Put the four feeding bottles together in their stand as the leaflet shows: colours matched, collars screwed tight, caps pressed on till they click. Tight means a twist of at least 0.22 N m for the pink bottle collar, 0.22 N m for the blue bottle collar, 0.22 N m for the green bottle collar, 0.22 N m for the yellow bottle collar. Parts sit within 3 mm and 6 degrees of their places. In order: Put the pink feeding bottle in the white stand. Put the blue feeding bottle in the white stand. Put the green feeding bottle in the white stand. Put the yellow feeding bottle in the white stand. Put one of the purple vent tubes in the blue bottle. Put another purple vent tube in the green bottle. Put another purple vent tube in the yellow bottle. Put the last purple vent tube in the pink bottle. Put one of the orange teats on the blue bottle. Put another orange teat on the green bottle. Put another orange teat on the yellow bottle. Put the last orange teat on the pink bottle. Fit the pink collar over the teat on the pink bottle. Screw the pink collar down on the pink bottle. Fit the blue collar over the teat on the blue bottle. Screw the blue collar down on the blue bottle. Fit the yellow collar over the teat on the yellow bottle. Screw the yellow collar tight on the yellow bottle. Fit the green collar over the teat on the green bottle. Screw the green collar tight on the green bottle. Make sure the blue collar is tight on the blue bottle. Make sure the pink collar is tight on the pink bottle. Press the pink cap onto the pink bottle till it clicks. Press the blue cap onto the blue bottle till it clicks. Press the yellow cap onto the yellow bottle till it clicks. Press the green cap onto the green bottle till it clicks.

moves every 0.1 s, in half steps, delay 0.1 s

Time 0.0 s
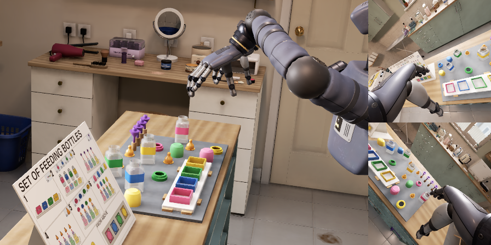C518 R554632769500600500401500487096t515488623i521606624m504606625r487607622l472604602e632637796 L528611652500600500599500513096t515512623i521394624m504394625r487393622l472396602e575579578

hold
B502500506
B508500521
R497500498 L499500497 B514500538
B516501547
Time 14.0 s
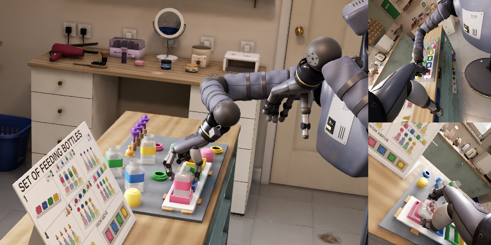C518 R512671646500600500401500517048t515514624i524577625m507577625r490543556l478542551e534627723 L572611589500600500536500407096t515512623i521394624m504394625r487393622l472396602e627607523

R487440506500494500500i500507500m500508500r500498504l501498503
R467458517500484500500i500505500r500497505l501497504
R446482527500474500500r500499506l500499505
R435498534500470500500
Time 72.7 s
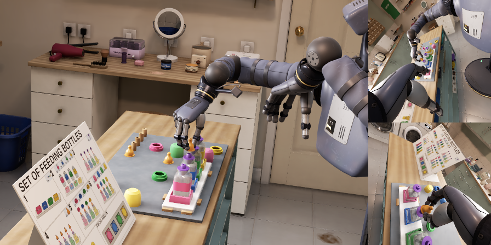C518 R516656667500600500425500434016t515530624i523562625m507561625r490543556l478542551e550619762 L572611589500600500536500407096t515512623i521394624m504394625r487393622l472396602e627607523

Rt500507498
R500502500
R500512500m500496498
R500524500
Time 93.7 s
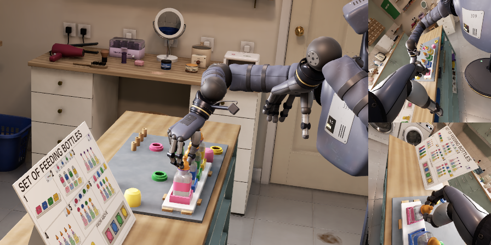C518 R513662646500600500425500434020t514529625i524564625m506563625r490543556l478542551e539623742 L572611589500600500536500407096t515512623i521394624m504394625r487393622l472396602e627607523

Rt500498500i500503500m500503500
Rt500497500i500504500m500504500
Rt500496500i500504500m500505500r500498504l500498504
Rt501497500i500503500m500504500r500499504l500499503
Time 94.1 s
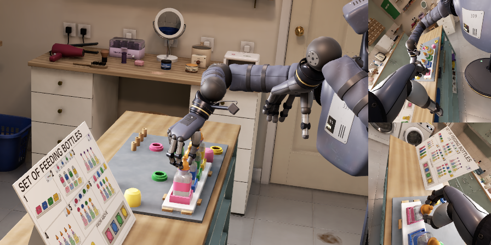C518 R513662646500600500425500434027t514526624i524568625m506567625r490543556l478542551e539623742 L572611589500600500536500407096t515512623i521394624m504394625r487393622l472396602e627607523

Rr500498506l501498505
R500486500t501492501i500508501m500508501r500500504l501500503
R500462500t500485500i500516500m500515500r500500504l500500503
R498444506m500513500r500500502l500500502
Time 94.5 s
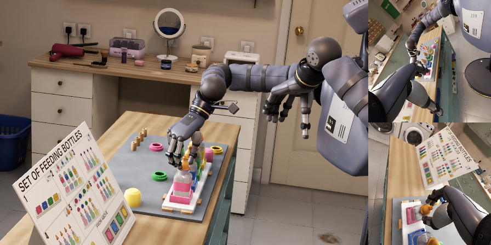C518 R512660646500600500425500434040t515519625i524575626m506575625r490541562l478540557e539621742 L572611589500600500536500407096t515512623i521394624m504394625r487393622l472396602e627607523

R497436519r500500502
R490450544t500497500i500502500l501500501
R486480572r500500501l501500501e529486565
R483510592r500499501
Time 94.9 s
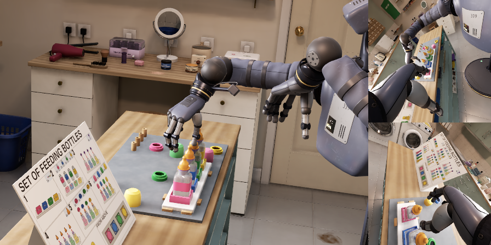C518 R511648653500600500425500434062t515509624i524586625m506585625r490541565l478540559e542617750 L572611589500600500536500407096t515512623i521394624m504394625r487393622l472396602e627607523

R480526599
R479534598r500499501
R481538595
R483538596500498500500
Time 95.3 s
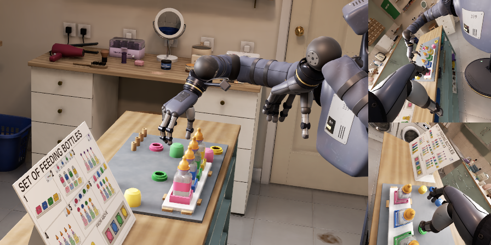C518 R507654674500600500425500434062t515508624i524585625m506585625r490540566l479539559e554619767 L572611589500600500536500407096t515512623i521394624m504394625r487393622l472396602e627607523

R481538598
R479538598
R480538597
R480536597501500498500
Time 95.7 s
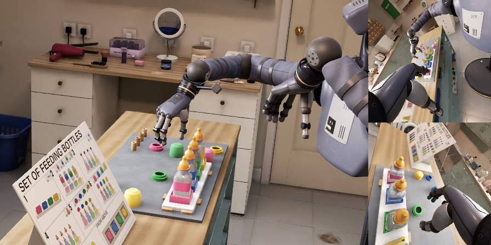C518 R502663696499600500426500433062t515508624i524585625m506585625r490540566l479540559e568620779 L572611589500600500536500407096t515512623i521394624m504394625r487393622l472396602e627607523

R480536597
R480536597
R481538598
R483538596
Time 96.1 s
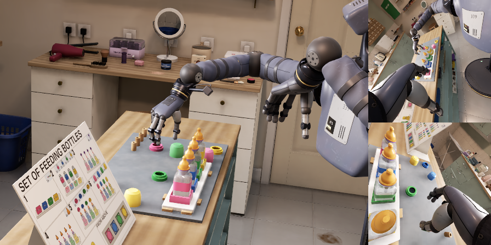C518 R498671717500600500426500433062t515508624i524585625m506585625r490540566l479540559e578618785 L572611589500600500536500407096t515512623i521394624m504394625r487393622l472396602e627607523

R481538595
R480536597500498500500
R480536597
R483532584
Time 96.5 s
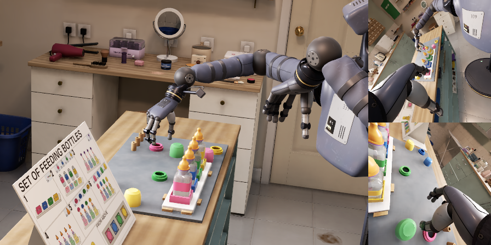C518 R493679739500600500426500433062t515508624i524585625m506585625r490540566l479540559e582618787 L572611589500600500536500407096t515512623i521394624m504394625r487393622l472396602e627607523

R487526563
R491514539
R497506515
R501500503
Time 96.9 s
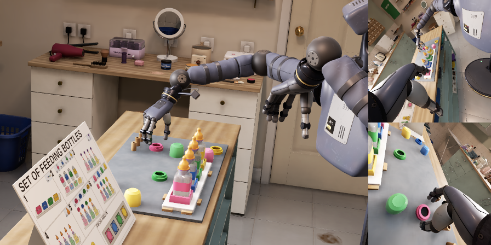C518 R491684751500600500426500433062t515508624i524585625m506585625r490540566l479540559e582618787 L572611589500600500536500407096t515512623i521394624m504394625r487393622l472396602e627607523

hold
hold
R498514499t500505500i500494500m500495500
R498528499
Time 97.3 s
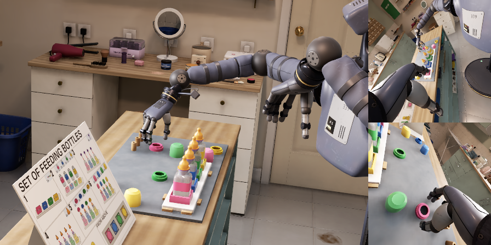C518 R491685751500600500426500432060t515509624i524584625m506584625r490540566l479540559e582619787 L572611589500600500536500407096t515512623i521394624m504394625r487393622l472396602e627607523

R501534498t500505500i500495500m500495500
R500528500t500504500i500495500m500495500
R500516500t500504500i500495500m500495500
Rt500504500i500495500m500495500
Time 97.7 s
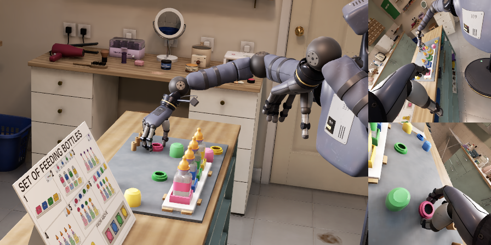C518 R491690751500600500426500432047t515515624i524577625m506577625r490540566l479540559e581620786 L572611589500600500536500407096t515512623i521394624m504394625r487393622l472396602e627607523

Rt500499500i500495500m500496500
Rm500501500
Ri500495500
Ri500495500
R503500502i500494500
R504480498501496498500t500502500i499498500m500499500
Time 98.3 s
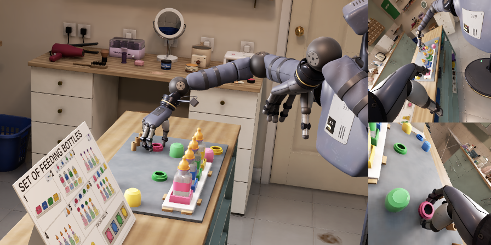C518 R490690751499600500426500433048t515514624i524575626m506577625r490540566l479540559e581620786 L572611589500600500536500407096t515512623i521394624m504394625r487393622l472396602e627607523

R505454489500490500500t501510499i499496499m500496499r500500499
R507432464500470500500t501519497i499494498m500492498r500500497l500500497e491488499
R512428438500448500500t502522497i499490498m500491498e476494489
R514440421500432500500t502520497i499489498r500500497e461506479
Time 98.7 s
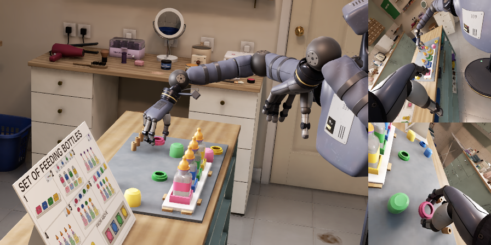C518 R492679746499600500438500421043t515516624i524575625m506574625r490540564l479540557e579618786 L572611589500600500536500407096t515512623i521394624m504394625r487393622l472396602e627607523

R518458414501426498500t502520497i499487498m500491498r500500497l501501498e448512470
R516468413499426497500t502520496l501501498e437512461
R516470413498426499500r500500497l501501498
R519470412500424500500l500500498
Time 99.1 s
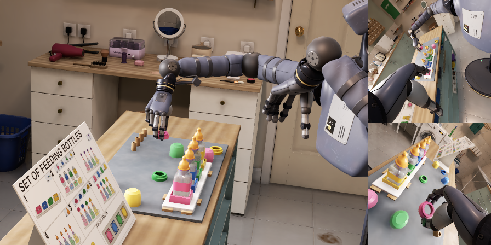C518 R496670727500600500489500401043t515517624i525574626m506574625r490540561l479540555e567621778 L572611589500600500536500407096t515512623i521394624m504394625r487393622l472396602e627607523

R519470412501424498500r500501497l500500498
R516470413501426498500
R516472413500426500500r500501498l500501498e433494427
R518472414500426500500
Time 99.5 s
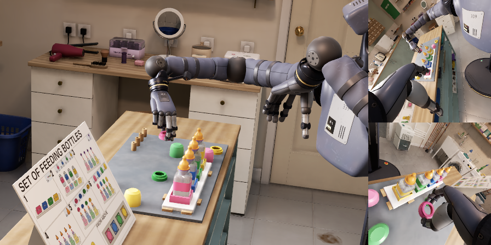C518 R500664708499600500545500411043t515517624i525574626m506574625r490541558l479541552e551622763 L572611589500600500536500407096t515512623i521394624m504394625r487393622l472396602e627607523

R518470414501426498500
R518470414501426498500r500501499
R519470412501426498500e450478401
R518472411500426500500e456450399
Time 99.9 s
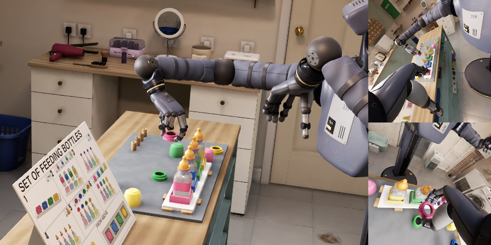C518 R504657689500600500587500450043t515517624i525574626m506574625r490541556l478542551e539619743 L572611589500600500536500407096t515512623i521394624m504394625r487393622l472396602e627607523

R518472414500426500500r499502499e467442397
R517470416500428500500e478434395
R518470414500428500500e487414384
R518470414502426501500e505402376
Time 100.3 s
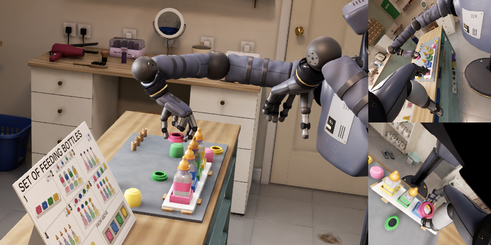C518 R508651669500600500600500504043t515517624i525574626m506574625r490543556l478542551e534603719 L572611589500600500536500407096t515512623i521394624m504394625r487393622l472396602e627607523

R518472414500426500500e521406370
R518482421500432500500e529428378
R514494431500440500500e531458398
R509518453500458500500e516496436
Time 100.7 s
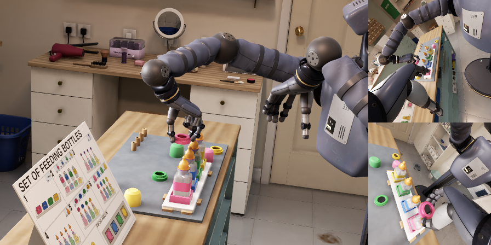C518 R512646651500600500584500555043t515517624i525574626m506574625r490543556l478542551e539587693 L572611589500600500536500407096t515512623i521394624m504394625r487393622l472396602e627607523

R505534477500478500500e500522474
R500528493e496522495
R497510501499498502500
hold
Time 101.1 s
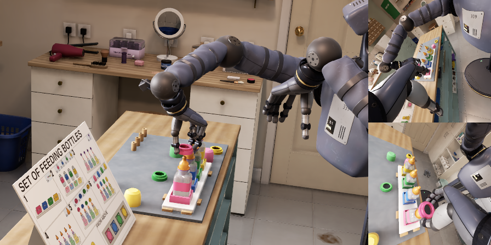C518 R512651646500600500574500567043t515517624i525574626m506574625r490543556l478542551e539591689 L572611589500600500536500407096t515512623i521394624m504394625r487393622l472396602e627607523

R503498499500500500500
hold
R500502500
R502514501
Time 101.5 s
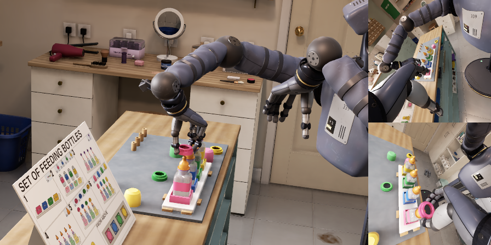C518 R513651646500600500574500567043t515517624i525574626m506574625r490543556l478542551e539591689 L572611589500600500536500407096t515512623i521394624m504394625r487393622l472396602e627607523

R506530499
R506544499
R503550499
R500544500e496520495
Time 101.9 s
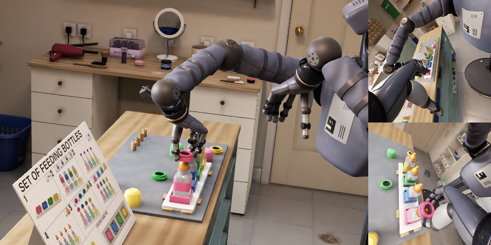C518 R513659646500600500574500567043t515517624i525574626m506574625r490543556l478542551e538595689 L572611589500600500536500407096t515512623i521394624m504394625r487393622l472396602e627607523

R500534500e499512494
R500518500
hold
hold
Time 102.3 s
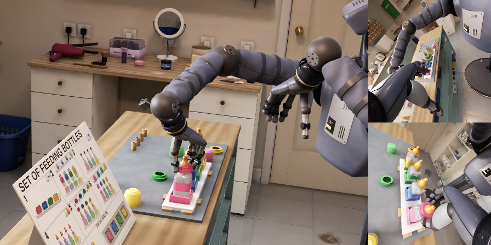C518 R513664646500600500574500567043t515517624i525574626m506574625r490543556l478542551e538597689 L572611589500600500536500407096t515512623i521394624m504394625r487393622l472396602e627607523

hold
R501504498500522500500
R499504497500548500500
R498504499498574499500
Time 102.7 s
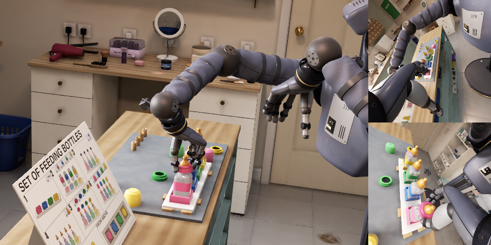C518 R513664645500600500581500558043t515517624i525574626m506574625r490543556l478542551e537599690 L572611589499600500536500407096t515512623i521394624m504394625r487393622l472396602e627607523

R497504498498596499500
R496506499500608500500e484524587
R496504499499610502500
R494504501497610501500
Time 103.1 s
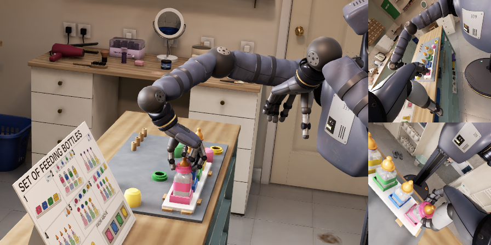C518 R513664645500600501599500490043t515517624i525574626m506574625r490543556l478542551e533602707 L572611589499600500536500407096t515512623i521394624m504394625r487393622l472396602e627607523

R494504501497610501500
R495504504499610502500
R495504504500610500500
R495504504497608501500e526462581
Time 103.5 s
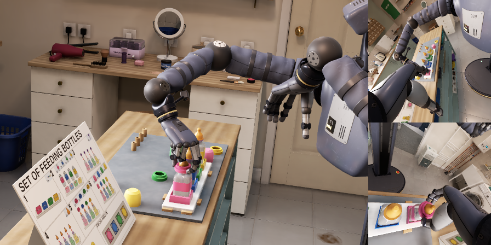C518 R512664645500600501560501420043t515517624i525574626m506574625r490543556l478542551e536599730 L572611589499600500536500407096t515512623i521394624m504394625r487393622l472396602e627607523

R497504505497604501500
R498504506499596502500e531418525
R499506504500586500500t503521496e534390481
R501506503500574500500
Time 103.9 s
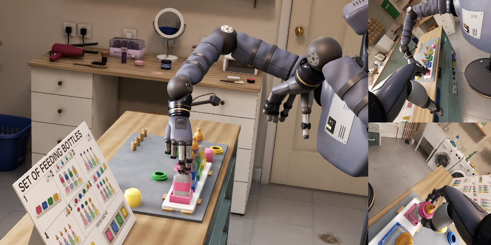C518 R512664646500600500489500401043t515517624i525574626m506574625r490543556l478542551e543582735 L572611589500600500536500407096t515512623i521394624m504394625r487393622l472396602e627607523

R499504504502556501500e536400435
R498504506502540501500e523446458 L498500499
R498504506500532500500e513476480
R498504506500530500500e507486486
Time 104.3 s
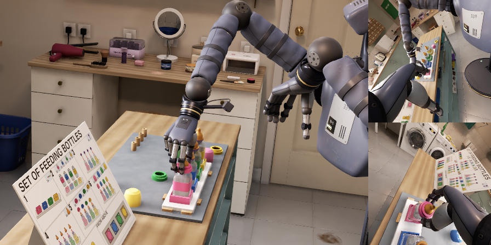C518 R512664646500600500453500412043t515517624i525574626m506574625r490543556l478542551e548568726 L572611588500600500536500407096t515512623i521394624m504394625r487393622l472396602e627607523

R499504504503532499500e502492489
R501504503503532499500e497504501
R501504503500538500500e487524516
R501504503500560500500e474548521
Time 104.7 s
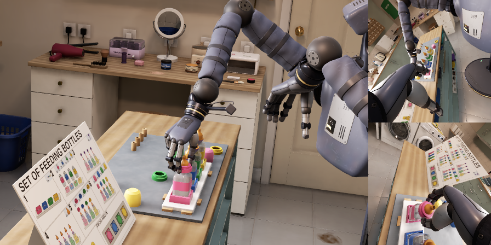C518 R512664646500600500433500425043t515517624i525574626m506574625r490543556l478542551e547569727 L572611589499600500536500407096t515512623i521394624m504394625r487393622l472396602e627607523

R499504504500584500500e464566508
R501502506502598501500e462564478
R502502504502606501500
R503502499502610501500
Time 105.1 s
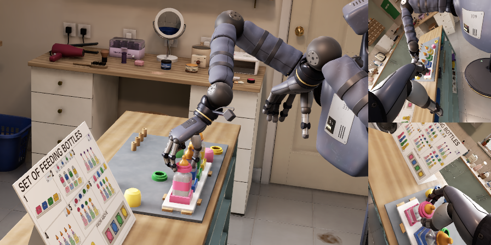C518 R512664647501600499402500480043t515517624i525574626m506574625r490543556l478542551e540580723 L572611589500600500536500407096t515512623i521394624m504394625r487393622l472396602e627607523

R506502499502610501500e492506399
R504502501500610500500e497508402
R504502501500608500500e504508407
R503500499503608499500
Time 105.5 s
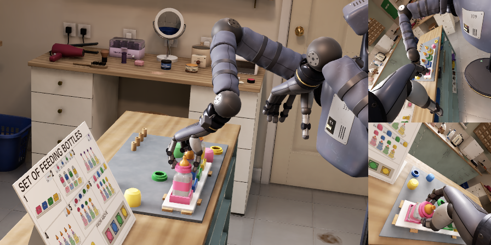C518 R513665647500600499419501559043t515517624i525574626m506574625r490543556l478542551e540582703 L572611589500600500536500407096t515512623i521394624m504394625r487393622l472396602e627607523

R504500498503608499500
R502500497500586500500e498528451
R501500498500556500500
R502500501500530500500
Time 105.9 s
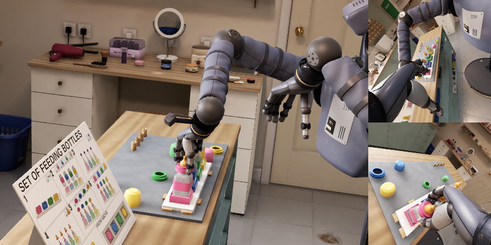C518 R513665646500600500476500597043t515517624i525574626m506574625r490543556l478542551e539587692 L572611589500600500536500407096t515512623i521394624m504394625r487393622l472396602e627607523

hold
hold
Rt502518497i498490498m500493498
R500500500500494500500t501507499i499496499m500497499
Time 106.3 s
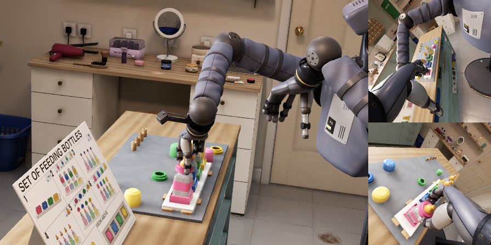C518 R514665646500600500485500599043t515517624i525574626m506574625r490543556l478542551e539588692 L572611589500600500536500407096t515512623i521394624m504394625r487393622l472396602e627607523

R497502501500482500500t500499500i500501500m500501500
R496504499500468500500t500498500i500502500m500502500
R496502499500440500500t499498500i500503500m500503500
R497502501500412500500t500497500i500504500m500504500
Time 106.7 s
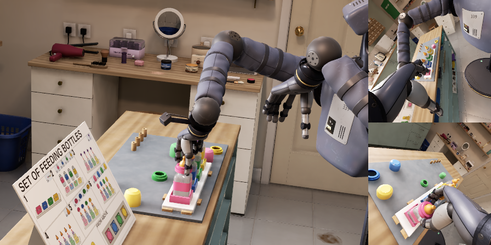C518 R513665646500600500466500594047t516514624i524576626m506576625r490543556l478542551e539586695 L572611589500600500536500407096t515512623i521394624m504394625r487393622l472396602e627607523

R499500502500400500500t500496500i500506500m500505500r500498504l500499503e493488565
R500500500500398500500t500498500i500504500r500499504
R500500500500398500500i499502500r500498507l501498506
R500498500500400500500r500500504e505488584
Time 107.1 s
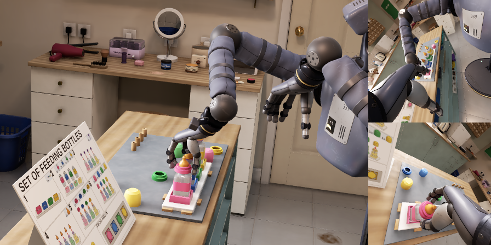C518 R512665646500600500410500545056t515511625i524582626m506581625r490542559l478541554e538583711 L572611589500600500536500407096t515512623i521394624m504394625r487393622l472396602e627607523

R500500500500400500500t500501500r500501503l500500503
R500500500500400500500r500500502l500500502e510504595
R501500503498400499500
R499500502498402499500e515512576
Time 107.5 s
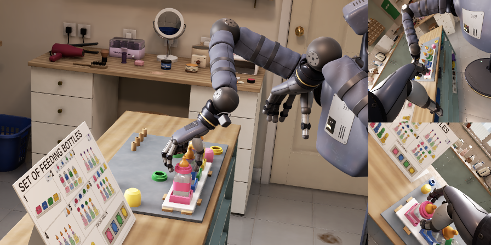C518 R513665646500600501405500469055t515512624i524582626m506581625r490541564l478539558e540584730 L572611589500600500536500407096t515512623i521394624m504394625r487393622l472396602e627607523

R499502502498416499500r500499501l501500501
R498500499498432499500
R498500499499440497500r500499501
R498498499498442499500r500500501
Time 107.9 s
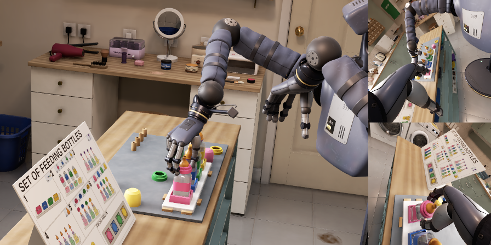C518 R513666646500600501439501420055t515512624i524582626m506581625r490540565l479539559e542586738 L572611589500600500536500407096t515512623i521394624m504394625r487393622l472396602e627607523

R498500499497444501500e493554529
R499500502500444500500e487584530
R499502502500440500500e487594520
R500500500500430500500e483600496
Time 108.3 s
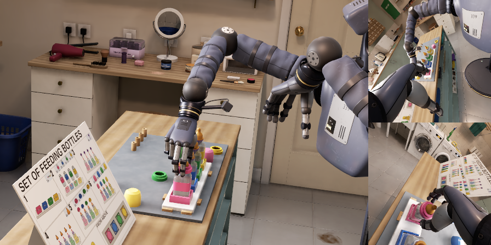C518 R513665646500600500478500402055t515512624i524582626m506581625r490540566l479539560e540601743 L572611589499600500536500407096t515512623i521394624m504394625r487393622l472396602e627607523

R500500500500420500500e482590476
R500502500500410500500
R500500500500404500500
R501500498500400500500
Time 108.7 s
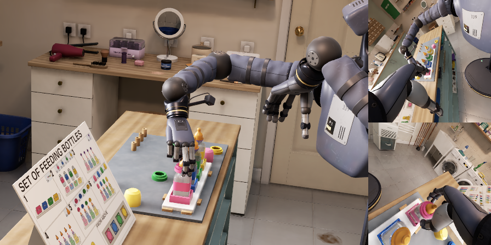C518 R513665646500600500540500408055t515512624i524582626m506581625r490540566l479539560e536615734 L572611589500600500536500407096t515512623i521394624m504394625r487393622l472396602e627607523

R501500498500398500500e479506400
R501500498502396501500e485488395
R500500500502396501500
R500500500503398502500e497482395
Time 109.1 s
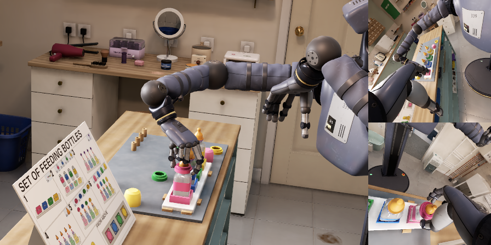C518 R513665646501600499593499463055t515512624i524582626m506581625r490540566l479539560e533616713 L572611589500600500536500407096t515512623i521394624m504394625r487393622l472396602e627607523

R498498499503398502500
R497498501502398504500e510468418
R499498502502398504500t500501500e512450431
R498496503503418502500t500505500i500495500m500495500e513450454
